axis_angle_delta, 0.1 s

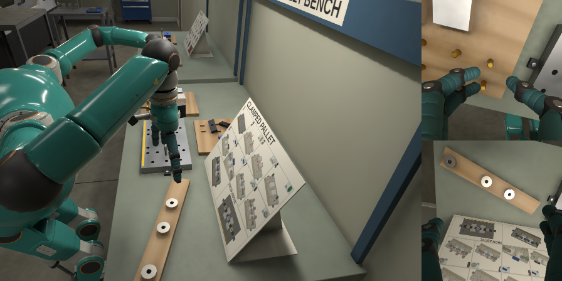R 361 -409 260, 0 0 -100, 0 100 0, 126, tips 0 -75 146, 12 74 147, -12 74 147. L 502 269 109, -1 0 -100, 0 -100 0, 33, tips 0 28 145, 12 -23 146, -12 -23 146. Base. Camera 235 -921 663, 35 75 -56, 92 -40 3

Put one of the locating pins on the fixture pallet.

right position: 0.0 0.0 0.0; index: 0.0 0.0 0.0; middle: 0.0 0.0 0.0
left position: 0.2 -0.1 -2.2; rotation: -0.38 -0.91 0.18 0.1; gripper: 3.7; thumb: 0.0 0.0 0.1; index: 0.0 -0.4 0.1; middle: 0.0 -0.4 0.1
